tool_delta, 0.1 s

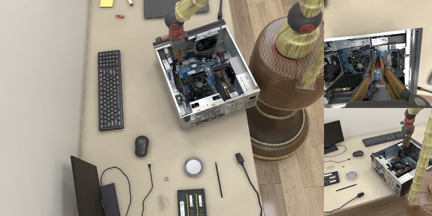R -75 1345 874, 0 100 0, -25 0 97, 14. Camera 1541, -11 90 41, 99 12 0

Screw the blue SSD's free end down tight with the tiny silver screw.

R499500498500500496486
